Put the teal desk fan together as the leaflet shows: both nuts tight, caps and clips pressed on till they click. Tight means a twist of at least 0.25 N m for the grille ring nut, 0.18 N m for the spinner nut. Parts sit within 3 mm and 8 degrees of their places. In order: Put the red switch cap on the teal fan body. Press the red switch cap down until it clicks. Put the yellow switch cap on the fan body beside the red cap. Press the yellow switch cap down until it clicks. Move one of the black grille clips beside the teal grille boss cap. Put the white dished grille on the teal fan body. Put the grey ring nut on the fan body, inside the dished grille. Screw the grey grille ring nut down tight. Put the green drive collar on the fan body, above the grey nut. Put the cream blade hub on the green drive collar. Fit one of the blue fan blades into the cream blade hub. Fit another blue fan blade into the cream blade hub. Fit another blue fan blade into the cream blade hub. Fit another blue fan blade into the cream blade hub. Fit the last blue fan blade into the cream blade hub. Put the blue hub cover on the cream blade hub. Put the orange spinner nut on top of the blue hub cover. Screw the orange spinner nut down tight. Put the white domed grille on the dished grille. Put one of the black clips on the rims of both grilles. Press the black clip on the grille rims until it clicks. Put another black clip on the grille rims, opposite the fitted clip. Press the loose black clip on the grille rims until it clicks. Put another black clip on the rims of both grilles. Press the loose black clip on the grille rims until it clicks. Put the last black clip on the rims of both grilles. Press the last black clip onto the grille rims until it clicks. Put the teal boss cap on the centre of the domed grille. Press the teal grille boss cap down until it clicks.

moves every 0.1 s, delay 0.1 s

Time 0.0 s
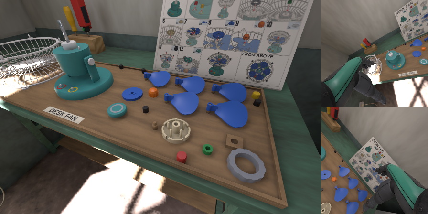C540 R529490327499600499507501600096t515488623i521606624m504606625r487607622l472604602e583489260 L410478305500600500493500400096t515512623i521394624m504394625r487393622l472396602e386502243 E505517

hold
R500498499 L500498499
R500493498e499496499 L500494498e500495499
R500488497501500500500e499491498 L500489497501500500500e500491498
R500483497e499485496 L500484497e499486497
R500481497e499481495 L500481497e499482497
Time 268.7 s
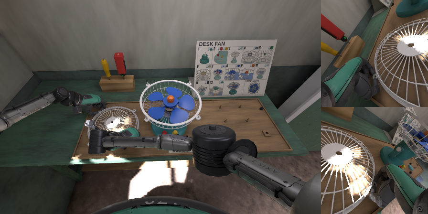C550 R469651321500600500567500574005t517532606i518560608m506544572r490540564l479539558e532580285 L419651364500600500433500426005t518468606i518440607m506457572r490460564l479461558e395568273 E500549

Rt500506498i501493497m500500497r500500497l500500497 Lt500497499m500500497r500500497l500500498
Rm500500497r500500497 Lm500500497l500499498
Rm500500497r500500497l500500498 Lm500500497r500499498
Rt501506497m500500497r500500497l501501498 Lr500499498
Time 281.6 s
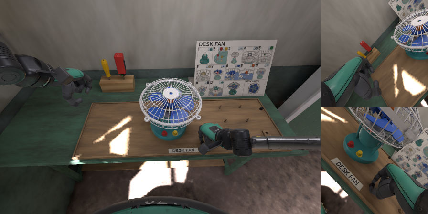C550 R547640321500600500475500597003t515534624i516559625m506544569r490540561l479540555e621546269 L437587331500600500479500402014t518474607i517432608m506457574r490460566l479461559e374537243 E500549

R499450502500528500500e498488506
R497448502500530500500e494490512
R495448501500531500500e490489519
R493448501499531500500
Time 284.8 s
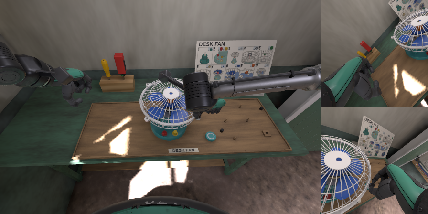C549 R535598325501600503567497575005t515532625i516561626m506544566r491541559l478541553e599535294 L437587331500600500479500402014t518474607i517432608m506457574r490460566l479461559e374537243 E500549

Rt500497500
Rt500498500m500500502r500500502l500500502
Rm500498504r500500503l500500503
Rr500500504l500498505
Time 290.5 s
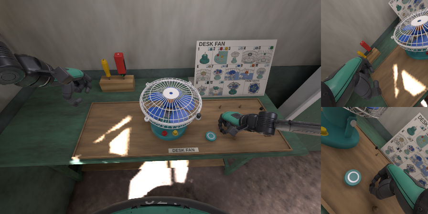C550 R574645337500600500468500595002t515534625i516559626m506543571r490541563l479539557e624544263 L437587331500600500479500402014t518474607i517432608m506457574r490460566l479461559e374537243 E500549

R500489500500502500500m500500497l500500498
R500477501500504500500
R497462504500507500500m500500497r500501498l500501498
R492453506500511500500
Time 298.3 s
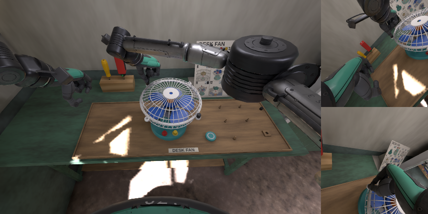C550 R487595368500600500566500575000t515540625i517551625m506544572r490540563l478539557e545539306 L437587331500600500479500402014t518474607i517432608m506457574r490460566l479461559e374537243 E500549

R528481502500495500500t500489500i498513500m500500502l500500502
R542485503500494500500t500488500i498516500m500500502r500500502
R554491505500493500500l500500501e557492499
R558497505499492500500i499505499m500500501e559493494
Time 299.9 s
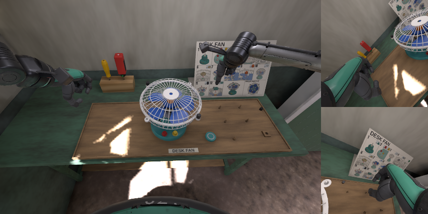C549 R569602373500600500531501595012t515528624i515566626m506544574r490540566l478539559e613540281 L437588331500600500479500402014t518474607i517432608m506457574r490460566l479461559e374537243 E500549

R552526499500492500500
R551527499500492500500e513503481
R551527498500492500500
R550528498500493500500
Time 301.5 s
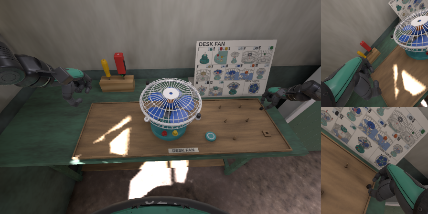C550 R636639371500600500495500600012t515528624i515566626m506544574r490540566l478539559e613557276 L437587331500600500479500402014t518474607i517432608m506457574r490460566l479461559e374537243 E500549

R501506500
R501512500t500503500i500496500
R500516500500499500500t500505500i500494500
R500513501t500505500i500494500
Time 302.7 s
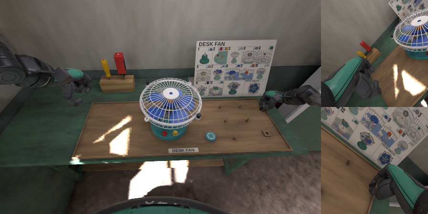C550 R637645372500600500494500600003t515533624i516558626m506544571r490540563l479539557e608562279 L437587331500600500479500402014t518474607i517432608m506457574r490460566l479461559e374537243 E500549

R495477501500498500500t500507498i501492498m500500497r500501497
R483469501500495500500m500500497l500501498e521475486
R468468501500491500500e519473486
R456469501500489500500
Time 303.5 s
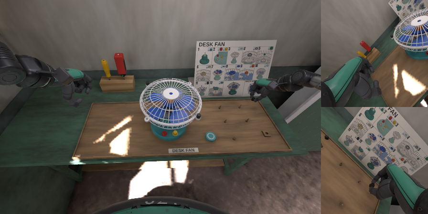C549 R611625373501600501474500596003t514533624i516558626m506544567r490541560l479541553e619547272 L437587331500600500479500402014t518474607i517432608m506457574r490460566l479461559e374537243 E500549

R445477504500488501500e498491506
R445477503500488500500t502508499m500500499r500501499e496491509
R445478502500488500500e494493512
R445477502500489500500e492493514
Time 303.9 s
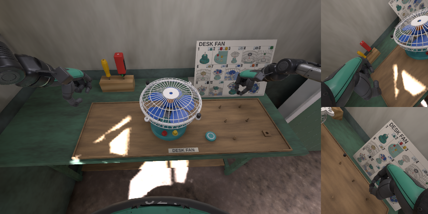C550 R589615374500600500458500591003t515533625i516558626m506544567r490541559l479541553e617544275 L437587331499600500479500402014t518474607i517432608m506457574r490460566l479461559e374537243 E500549

R445479502499489501500
R445478502500488501500
R444478501500488500500
R444478500500489500500
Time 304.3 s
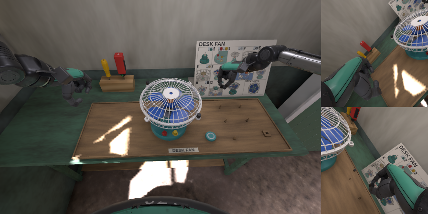C550 R566606374500600500443500582003t515533625i516558626m506544566r490542559l479541553e613542281 L437587331499600500479500402014t518474607i517432608m506457574r490460566l479461559e374537243 E500549

R444479500500489500500e482492521
R446481499500489500500
R448482498500489500500
R457486497500491501500
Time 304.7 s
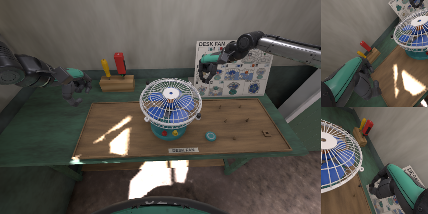C550 R544598374500600500431500573003t515533625i516558626m506544566r490542559l479541553e605539289 L437587331499600500479500402014t518474607i517432608m506457574r490460566l479461559e374537243 E500549

R468490498500493501500
R484495498
hold
R500499500
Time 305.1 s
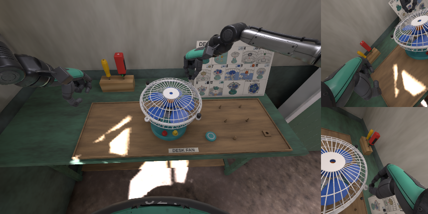C550 R532595373500600500425500567003t515533625i516558626m506544566r490542559l479541553e602539292 L437587331500600500479500402014t518474607i517432608m506457574r490460566l479461559e375537243 E500549

hold
R500500500
R500501498
R500502496500500499500
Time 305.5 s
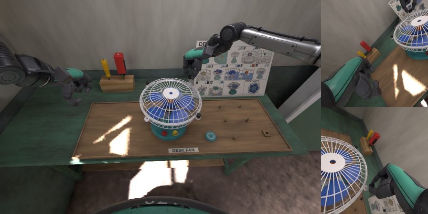C550 R532595373500600500426500567003t515533625i516558626m506544566r490542559l479541553e602539292 L437587331500600500479500402014t518474607i517432608m506457574r490460566l479461559e374537243 E500549

R501502494
R501502494
R500503496499499500500
R499505498
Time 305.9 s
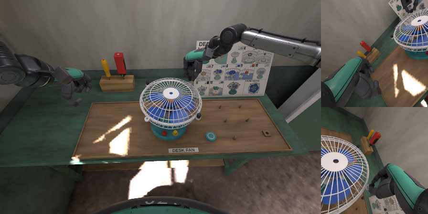C550 R533596371501600500426500567003t515533625i516558626m506544566r490542559l479541553e603539291 L437587331500600500479500402014t518474607i517432608m506457574r490460566l479461559e374537243 E500549

R499506499
R500506500
hold
hold
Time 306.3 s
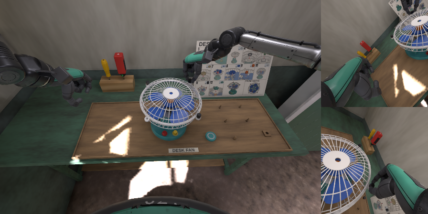C550 R532598371501600499425501566003t515533625i516558626m506544566r490542559l479541553e602540291 L437587331500600500479500402014t518474607i517432608m506457574r490460566l479461559e374537243 E500549

hold
Rt501506498i500495498
Rt500502500i500499500
Rt500499500i500501500
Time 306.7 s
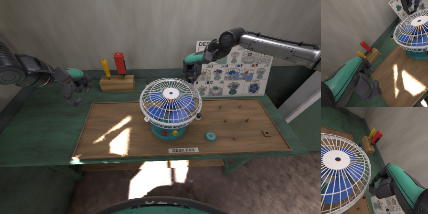C550 R532598371500600499425501566004t515532625i516558626m506544566r490542559l479541553e602540291 L437587331500600500479500402014t518474607i517432608m506457574r490460566l479461559e374537243 E500549

Rt500499500i500501500
Rt500498500i500502500
Rt501498500i500503500
Rt500495500i499506500m500500502r500500501l500499501
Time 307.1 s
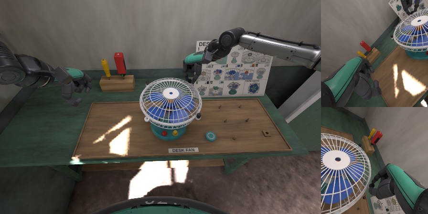C550 R532598371500600499425501566007t515530625i516560626m506544566r490542559l479541553e602540291 L437587331500600500479500402014t518474607i517432608m506457574r490460566l479461559e374537243 E500549

Rt500498499i499504499m500499503r500499504l500500502
Rt500500499m500499504r500499505l500500503
Rm500499504r500499505l500500503
Rm500499503r500499503
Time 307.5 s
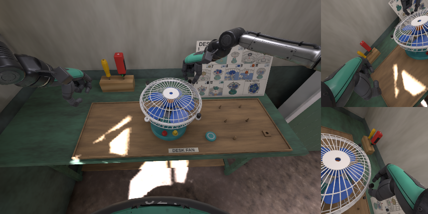C550 R532598371500600499425501566010t515528625i515564625m507543570r490541563l478541556e602540291 L437587331500600500479500402014t518474607i517432608m506457574r490460566l479461559e374537243 E500549

R501496499t500501500m500500502l500500502
R501492499m500500502r500500501
R501491499501500500500l501499502
R500493499t500504500i501497500m500501502
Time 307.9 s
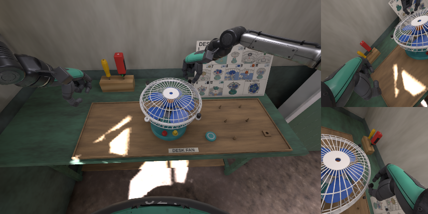C550 R533596371500600499425501566009t515529625i515565625m507543573r491540565l478541558e603539291 L437587331500600500479500402014t518474607i517432608m506457574r490460566l479461559e374537243 E500549

Rt500505500i501495500
Rt500505500
Rt500505500i500495500
R500501500t500505500i500496500
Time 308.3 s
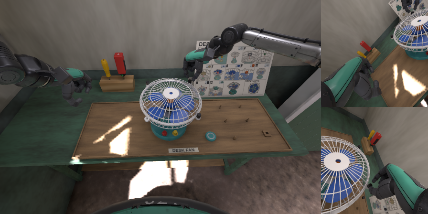C550 R533595370501600500425501566003t515534625i516560625m507544574r491540566l479539559e603539291 L437587331500600500479500402014t518474607i517432608m506457574r490460566l479461559e374537243 E500549

Rt499505500i500495500
R500502500t500505500i501495500
R500503500t500505500i501495500
R500506499i501495500
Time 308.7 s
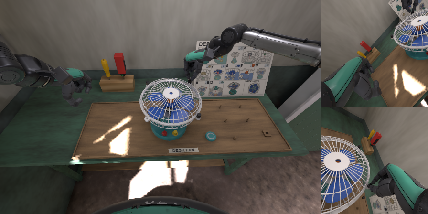C550 R533596371501600500425501566000t515540625i516555626m507544574r491540566l479539559e603540291 L437587331500600500479500402014t518474607i517432608m506457574r490460566l479461559e374537243 E500549

R500507499t500506498i500495498m500500499e500499500
R500508499t501513496i502489496m500500497r499500498l500500498
R501509500t502519492i503483492r500500497
R501510500499500500500i503483493m500500497l500500497
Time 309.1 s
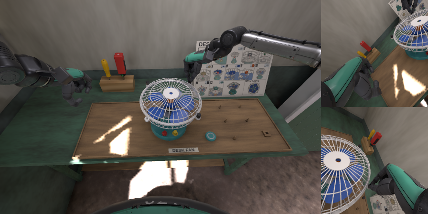C549 R532597371500600501425500566000t515542625i517553626m507544573r490540565l479540558e603539291 L437587331500600500479500402014t518474607i517432608m506457574r490460566l479461559e374537244 E500549

Rt501515494i501486494m500500497r500500497
R500510499499500500500t501516494i500485494m500500497r500500497l500500498
Rt502517493i501484493m500500497l500501498
Rt503519493i503484493m500500497r500500497l501501498
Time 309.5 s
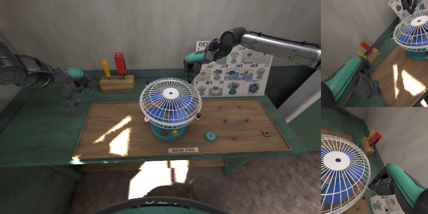C549 R532597371499600501425499566000t513542624i517552625m507544569r490540561l479540556e603540291 L437587331500600500479500402014t518474607i517432608m506457574r490460566l479461559e374537244 E500549

R502507500t503520492i503482492m500500497l500501498
R501499500t503521492i503481492r500501498l500501498
R501490500r499501500
R503486501500498499500t502510495i501489494m500500502r500500501l501499501
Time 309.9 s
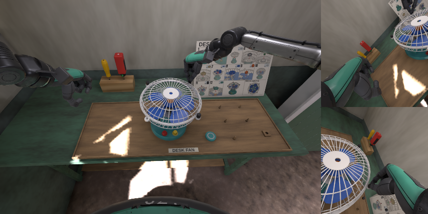C550 R533596371500600500425500566000t514544624i519552626m507544566r490540558l479541553e603539291 L437587331500600500479500402014t518474607i517432608m506457574r490460566l479461559e374537243 E500549

R508487504502495498500t502494499i499504499m500500506r500500504l501498503
R515500509504491497500t501485500i498514500m500499507l500499503
R522513514505487496500t501486501m500500506r500500503l500498503
R525528516506483496500t500489501i497510501r500500502l500499503
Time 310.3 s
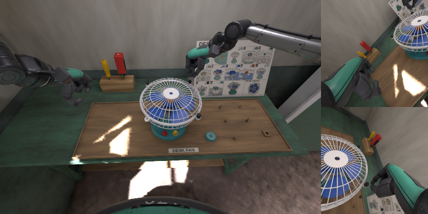C549 R537594374503600504419500559001t515535624i517559625m507543572r490540562l479540556e603540291 L437587331500600500479500402014t518474607i517432608m506457574r490460566l479461559e375537244 E500549

R524538515508481496500r500500502
R519546511509480496500r500500502e493522502
R514549507510479496500r500500502l500500501e491523502
R507551504510479496500l500500501
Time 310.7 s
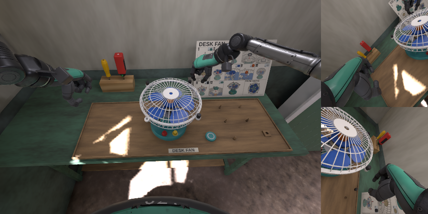C550 R546610379506599516407500536012t515528624i515566626m507544574r490540565l479539558e600549291 L437587331499600500479500402014t518474607i517432608m506457574r490460566l479461559e374537243 E500549

R502551503511479497500
R498550502510480498500
R496546503510481499500
R494537503508485500500
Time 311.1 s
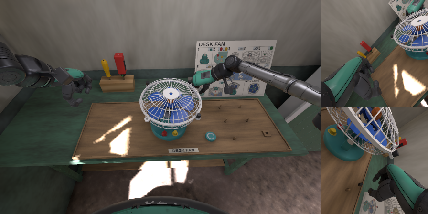C549 R547631381503595531400500508012t515528624i515566626m507544574r490540566l479539559e592561293 L437587331499600500479500402014t518474607i517432608m506457574r490460566l479461559e374537243 E500549

R494526503506489500500
R496512502
hold
hold
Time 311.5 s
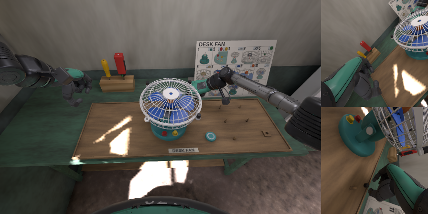C549 R545640382498593537400500495012t515528624i515566626m507544574r490540566l479539559e587565293 L437587331500600500479500402014t518474607i517432608m506457574r490460566l479461559e374537243 E500549

hold
hold
R500501500
R501506500500499500500
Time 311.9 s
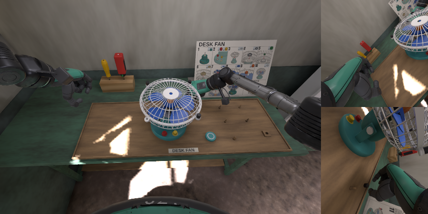C549 R545640382498593537400500495012t515528624i515566626m507544574r490540566l479539559e587565293 L437587331500600500479500402014t518474607i517432608m506457574r490460566l479461559e374537243 E500549

R502512499t500503500i500496500
R502514499t500505500i501493500
R501513499t500505500
R500508500t500505500i501493500
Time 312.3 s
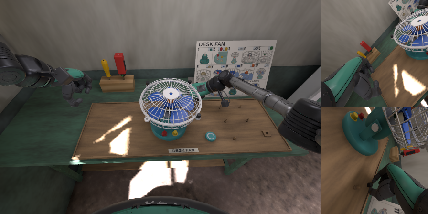C549 R545645382498593537400500494005t515532624i516560626m507544574r490540566l479539559e583568294 L437587331500600500479500402014t518474607i517432608m506457574r490460566l479461559e374537243 E500549

Rt500504500i501493500
R500500500t500503499i500495498l500501500
Rt501506498i501494497m500500497r500500497l500501498
Rl501500497
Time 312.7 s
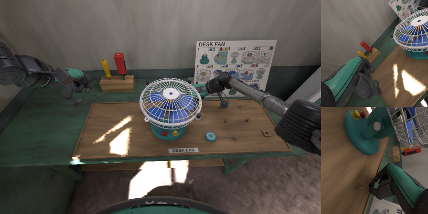C549 R545645382498593537400500494004t515532625i516558626m507544573r490540565l478539559e583568294 L437587331500600500479500402014t518474607i517432608m506457574r490460566l479461559e374537243 E500549

Rt501510498i501492498m500500497l501500497
R500498500t501509498m500500497r500500497l501501498
R500488500500501500500e512492499
R501475500500503500500t501508498i502491497m500500497l500501498e522486497
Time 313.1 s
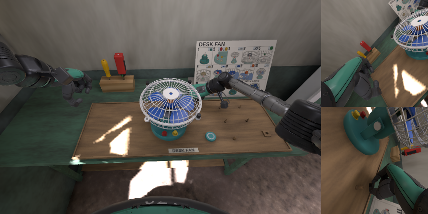C549 R545644382498593537400500495003t515533625i516558626m507544569r491540561l479540556e585567294 L437587331500600500479500402014t518474607i517432608m506457574r490460566l479461559e374537243 E500549

R504461498500506500500m500500497r499501498e533480492
R506451494500508500500t500506499i501492498e537475488
R508447489500510500500m499500500e539471485
R507446486500510500500t501507498r500501500e536470483
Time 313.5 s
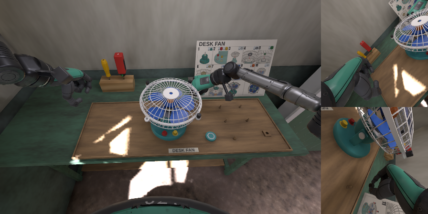C550 R547626380503593538400501505003t515532625i516558626m507544567r490541559l479541554e599557290 L437587331500600500479500402014t518474607i517432608m506457574r490460566l479461559e374537243 E500549

R504447482500510500500i501493498m500500501e532471482
R499448478500510501500t501508498i501492498e528472482
R493451474499511501500t501508498
R486455470499511500500m500500499
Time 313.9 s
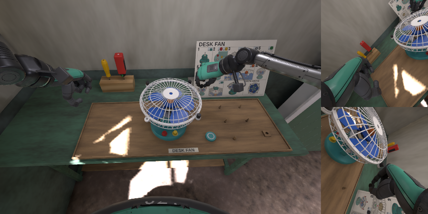C550 R548604372508593537402500520003t515533625i516558627m507544568r490542560l479540554e611546282 L437587331500600500479500402014t518474607i517432608m506457574r490460566l479461559e374537243 E500549

R477459468499510500500
R470465466499510500500r500500499
R464473466499510500500
R460479466500511500500
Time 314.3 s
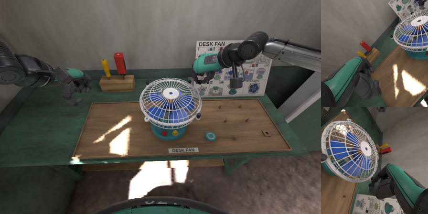C549 R537590358513593535406500534003t515533625i516558627m507544567r490542559l479540554e615539279 L437587331500600500479500402014t518474607i517432608m506457574r490460566l479461559e374537243 E500549

R456485467500511500500
R454489468500511501500e484495519
R452495468499511501500
R452499469499510500500
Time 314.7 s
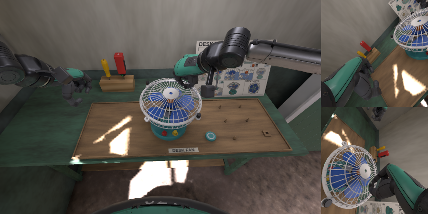C550 R519585344518593533412500548003t515533625i516558627m507544567r490541559l479540554e609537285 L437587331499600500479500402014t518474607i517432608m506457574r490460566l479461559e374537243 E500549

R452505469500510500500
R452509470500510500500
R454514471500510500500e455508529
R458517474500510500500e454509525
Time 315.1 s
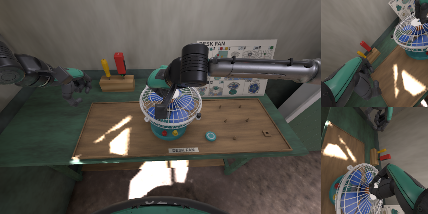C550 R500589332523593530420501559003t515533625i516558627m507544567r490541559l479540554e593540297 L437587331499600500479500402014t518474607i517432608m506457574r490460566l479461559e374537243 E500549

R467518479500508501500e461512517
R477515484500506501500e471511511
R489509491
Rt501506499i501493498r500500501
